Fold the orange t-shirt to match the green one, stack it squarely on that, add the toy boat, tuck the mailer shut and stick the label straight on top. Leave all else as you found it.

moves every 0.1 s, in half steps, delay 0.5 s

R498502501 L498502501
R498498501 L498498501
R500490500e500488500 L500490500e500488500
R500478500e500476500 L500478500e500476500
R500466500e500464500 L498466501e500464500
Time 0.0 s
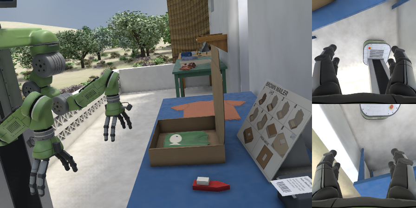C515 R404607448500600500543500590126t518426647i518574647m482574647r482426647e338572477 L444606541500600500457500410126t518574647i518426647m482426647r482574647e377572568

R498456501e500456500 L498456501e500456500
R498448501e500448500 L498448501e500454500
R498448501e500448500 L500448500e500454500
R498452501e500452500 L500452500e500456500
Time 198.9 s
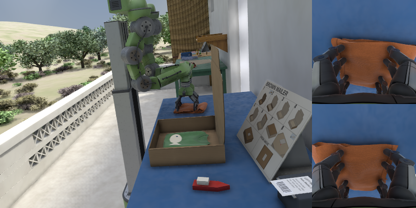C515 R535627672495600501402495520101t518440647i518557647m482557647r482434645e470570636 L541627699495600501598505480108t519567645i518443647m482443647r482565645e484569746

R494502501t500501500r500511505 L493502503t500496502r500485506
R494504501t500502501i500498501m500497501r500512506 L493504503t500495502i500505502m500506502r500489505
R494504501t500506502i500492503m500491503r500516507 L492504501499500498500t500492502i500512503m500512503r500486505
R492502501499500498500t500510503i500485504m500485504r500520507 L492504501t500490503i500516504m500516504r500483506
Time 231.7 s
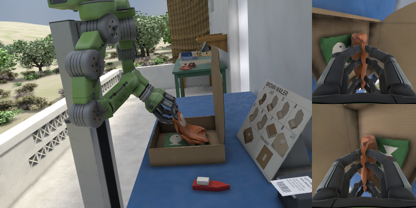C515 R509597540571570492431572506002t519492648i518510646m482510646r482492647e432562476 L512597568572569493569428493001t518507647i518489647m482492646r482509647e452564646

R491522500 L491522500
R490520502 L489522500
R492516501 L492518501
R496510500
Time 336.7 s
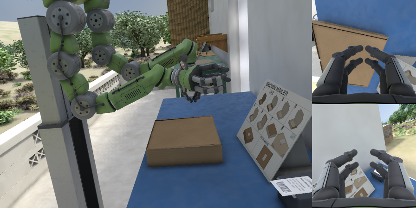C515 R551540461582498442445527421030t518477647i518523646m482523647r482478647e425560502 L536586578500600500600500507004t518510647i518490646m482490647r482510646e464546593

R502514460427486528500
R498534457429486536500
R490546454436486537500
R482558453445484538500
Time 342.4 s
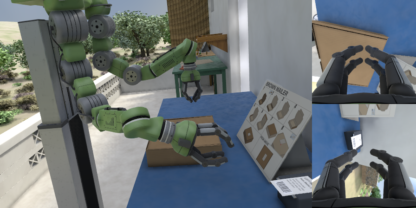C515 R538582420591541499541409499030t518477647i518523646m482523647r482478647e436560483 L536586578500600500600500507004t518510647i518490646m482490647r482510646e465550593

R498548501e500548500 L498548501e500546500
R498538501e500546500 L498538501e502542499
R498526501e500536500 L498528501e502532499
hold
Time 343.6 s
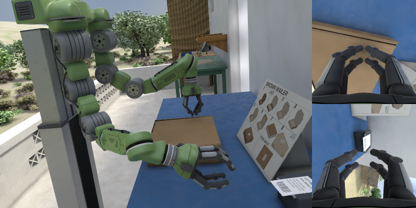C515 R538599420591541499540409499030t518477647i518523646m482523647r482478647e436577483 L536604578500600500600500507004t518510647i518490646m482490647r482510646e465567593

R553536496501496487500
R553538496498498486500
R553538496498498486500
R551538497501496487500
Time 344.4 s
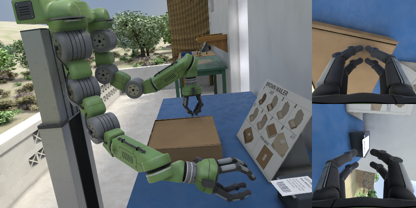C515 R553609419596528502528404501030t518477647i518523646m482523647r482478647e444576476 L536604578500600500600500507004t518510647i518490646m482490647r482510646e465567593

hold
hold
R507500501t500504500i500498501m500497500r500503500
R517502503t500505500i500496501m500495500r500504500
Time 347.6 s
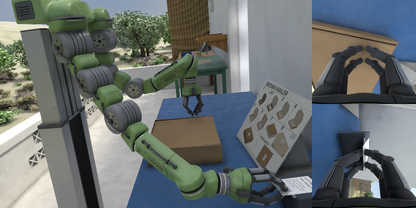C515 R575615418598521504521402501000t518494646i518506646m482506646r482495646e465564461 L536604578500600500600500507004t518510647i518490646m482490647r482510646e465567593

R496494502500500504500
R498492501499500507500
R499488503500500509500
R499484503500500511500
R501482502499500513500
R501480502499500513500
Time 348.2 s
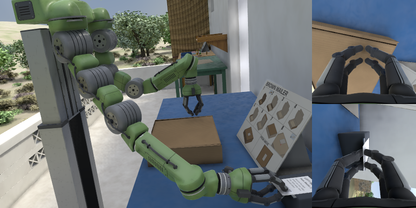C515 R575615418598521504521402501000t518495646i518506646m482506646r482495645e465564462 L536604578500600500600500507004t518510647i518490646m482490647r482510646e465567593

R503476501499500513500
R505478502498500516500
R507478501497500519500
R505480502498500516500
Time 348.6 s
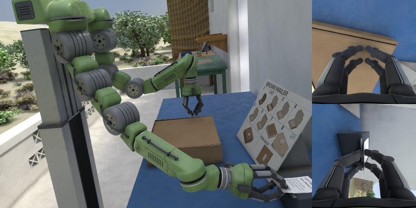C515 R575613418596526504526403501000t518495646i518506646m482506646r482495645e463565464 L536604578500600500600500507004t518510647i518490646m482490647r482510646e465567593

R505478502499500513500
R505480502499500513500
R507478501500500511500
R504480500
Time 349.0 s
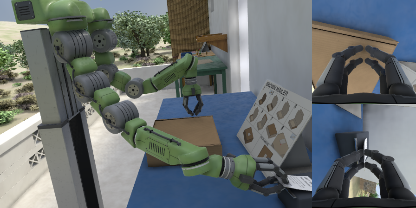C515 R576608418593538504538407502000t518495646i518506646m482506646r482495645e463564465 L536604578500600500600500507004t518510647i518490646m482490647r482510646e465567593

R503480501
R501478502
R499478503
R498486501
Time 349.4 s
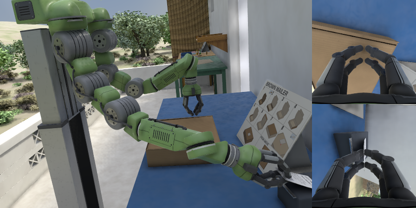C515 R577604418588548504548412502000t518495646i518506646m482506646r482495645e465561465 L536604578500600500600500507004t518510647i518490646m482490647r482510646e465567593

hold
hold
hold
R498496501 L498496501
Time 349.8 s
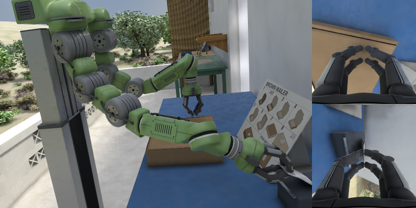C515 R578600418587550504550413502000t518495646i518506646m482506646r482495645e466559465 L536604578500600500600500507004t518510647i518490646m482490647r482510646e465567593

R498484501498500501500e500482500 L498484501e500484500
R498468501e500464500 L499468503e500466500
R499452503e500452500 L499454503e500454500
R497446503e500450500 L496448502e500448500
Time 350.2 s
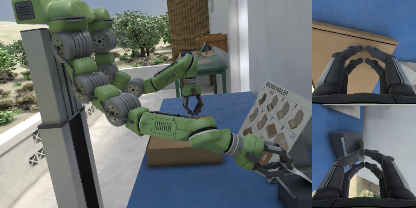C515 R578598418587550504550413502000t518495646i518506646m482506646r482495645e466558465 L536604578500600500600500507004t518510647i518490646m482490647r482510646e465567593

R496444502e500450500 L498446501e502446499
R498450501e500452500 L498452501e502450499
R498456501e500454500 L498456501e500454500
R498460501e502456499 L498462501e500458500
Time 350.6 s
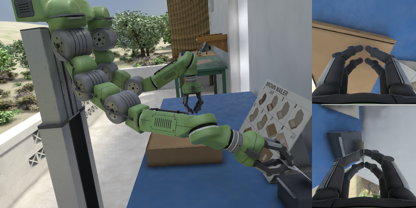C515 R579594418586550504550413503000t518495646i518506646m482506646r482495645e466555465 L536600578500600500600500507004t518510647i518490646m482490647r482510646e465564593

R498472501i500482490r500515492e502460499 L498472501e498468501
R498488501
L498498501
hold
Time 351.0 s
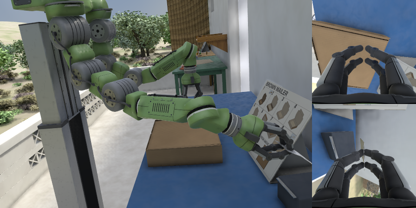C515 R578584418586550504550413503000t518495646i518506646m482506646r482495645e465544466 L536590578500600500600500507004t518510647i518490646m482490647r482510646e466553593

hold
hold
R478500510 L497500499t500497500i500502500m500503500r500498500
R458502519 L500500496499502503500t500495500i500504500m500505500r500496500
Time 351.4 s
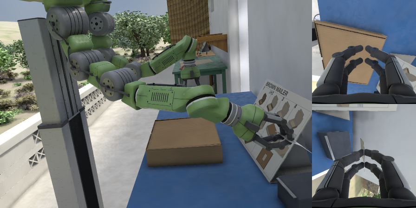C515 R578577418586550504550413503000t518495646i518506646m482506646r482495645e466537465 L536582578500600500600500507004t518510647i518490646m482490647r482510646e465546593

R436506528500502500500 L502502490500502504500i500505500m500505500
R421508535502504499500 L504502489501502506500t500497500i500505500m500504500r500496500
R412510539 L503502488501504506500t500496498i500506497m500506497r500494497
R412510539499502498500 L503502488501504506500t500493497i500509496m500510496r500491496
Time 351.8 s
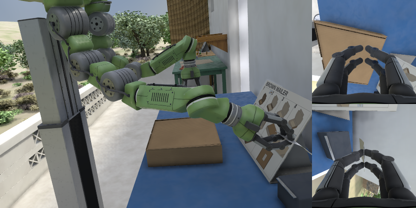C515 R579577418586550504550414503000t518495646i518506646m482506646r482495645e466537465 L536583578500600500600500507004t518510647i518490646m482490647r482510646e465546593

R416510542499502498500 L503502488501504506500t500495498i500506497m500506497r500494498
R422512546502502499500 L503504488499504507500
R450510564502502499500e464514531 L502502486499504507500e513470494
R478510584500502500500 L502504486501502506500
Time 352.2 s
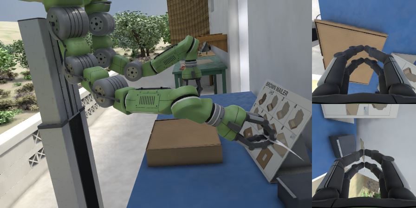C515 R569578423586550503550414502000t518495646i518506646m482506646r482495645e455544473 L537583576498600500600502507000t518506647i518492647m482494647r482508647e468545592

R493510597499504498500 L505502487501502506500i500505498r500495498
R496512598500504500500 L503506488501504506500t500496498
R497506596 L503502488500504504500
R494508595500502500500m500482490r500514493 L502504486500504504500t500497498
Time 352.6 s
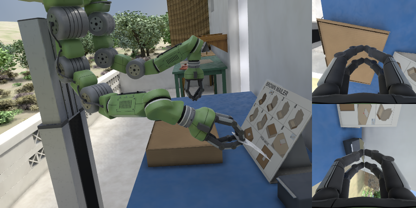C515 R549580432587550501550413500000t518495646i518506646m482506646r482495645e439551486 L538583573492600501600508503000t518506647i518493647m482495647r482507647e471542591

R494510595 L503504483499502507500i500505498
R494510595501502497500 L502506484499502507500m500505498r500496498
R492510595501502497500 L501508482501502506500
R490510596500502500500e463504505 L500510480501502506500i500504498
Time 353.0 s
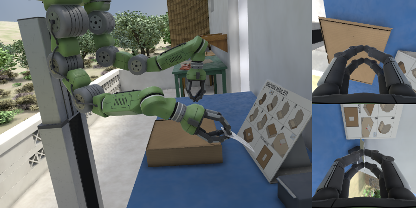C515 R546582451586550498550414499000t518495646i518506646m482506646r482495645e429553497 L539584570486599501599514501000t518505647i518493647m482494647r482507647e475537589

R488510595500502500500e467506499 L497510479499502507500
R482510593502502499500 L498510481499504507500r500496498
R481508594502504499500 L500508480501504506500
R482508593 L500510480501502506500
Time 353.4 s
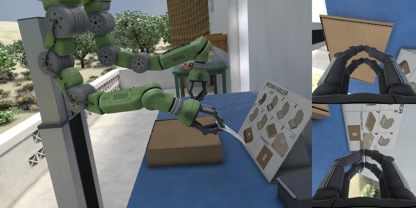C515 R546583471586550497550413498000t518495646i518506646m482506646r482495645e420552503 L540584567481598502598519499000t518506646i518493647m482494647r482507647e478535587

R482510593500502500500 L499510478499502507500m500504498
R482512591500502500500 L500510480499502507500t500497499
R480510592500504500500 L500510480499502507500
R474510590 L500510480500502504500i500504498
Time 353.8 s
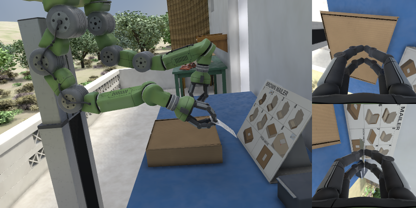C515 R543585491586550495550413497000t518495646i518506646m482506646r482495645e413553503 L540586562476597502597524497000t518506646i518493646m482494647r482507647e482533584

R460512583 L499512478500502504500
R447512578502500499500 L499510478499502507500t500498498
R441512574 L500510480499502507500
R440510572 L500510480499502507500
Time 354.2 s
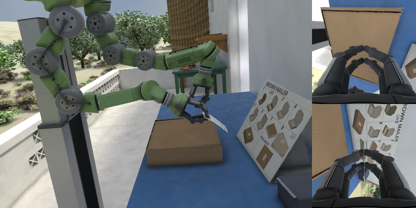C515 R540587511586550493550413496000t518495646i518506646m482506646r482495645e411553499 L540588558471596503595529495000t518506646i518493646m482494647r482507646e485531582

R434512564 L500510480501504506500r500497498
R429512551 L500508480501504506500
R434510534 L497508484500502504500m500504498
R450506520 L497506488499500503500
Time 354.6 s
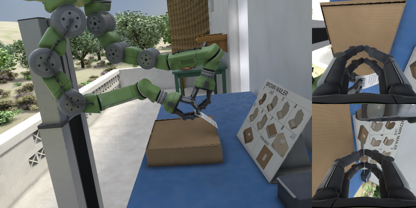C515 R532589529586550491550413495000t518495646i518506646m482506646r482495645e412554496 L540590553466594503594534493000t518506646i518493646m482494647r482507646e489530579

R471504509 Li500503499
Le507470497
Le505474498
hold
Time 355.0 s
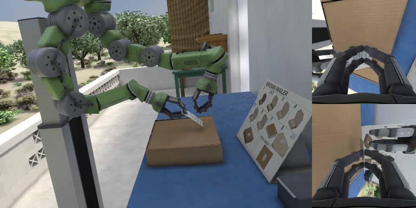C515 R521591542586549491549413495000t518495646i518506646m482506646r482495645e413554491 L540592550462592504592538492000t518506646i518493646m482494647r482507646e493527575

hold
R503512501 L497506497m500503498
R506524499 L493510494
R506528499 L490514491
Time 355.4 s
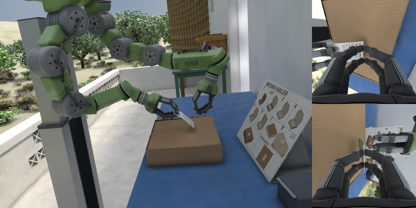C515 R512591545586550492549413495000t518495646i518506646m482506646r482495645e413554489 L540593547460591504591541491000t518506646i518493646m482495646r482508646e494526574

R504526500 L487518490
R496522502 L483522490
R489520500501500502500e499504498 L480524489e489496496
R485520500 L478526490
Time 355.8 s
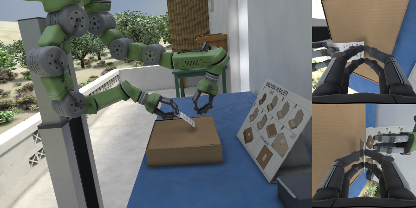C515 R513592545586550491550413495000t518495646i518506646m482506646r482495645e413554489 L540593547460591504591540491000t518506646i518493646m482495646r482507646e495526574

R486518502499500503500 L477528493
R487520501499500503500 L474532496
R490518502502500504500 L479526496
R490520502 L479524498
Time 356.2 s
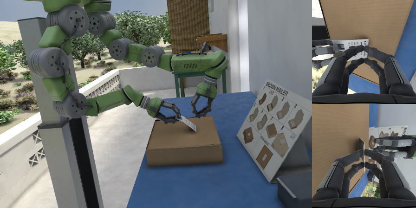C515 R514598545586550491550413495000t518495646i518506646m482506646r482495645e413555490 L537597545460591504591540491000t518506646i518493646m482494646r482507646e493528574

R492518501 L482522499
L489514500
R498504501
R498502501
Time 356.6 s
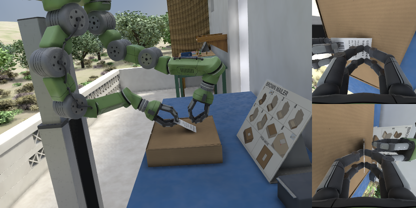C515 R511601545585551491551414495000t518495646i518506646m482506646r482495645e413556489 L533602544460591504591540491000t518506646i518493646m482494646r482507646e490530573

hold
L498502501
L496508500
L496516500
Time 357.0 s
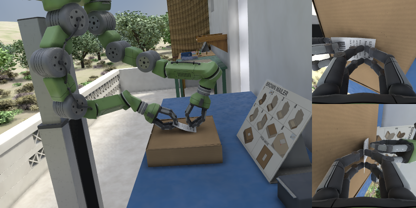C515 R510605546585552492552415494000t518495646i518506646m482506646r482495645e414556489 L530606543460591504591540491000t518506646i518493646m482494646r482507646e487533574

L496518502
L498516501
L498512501
L497510499
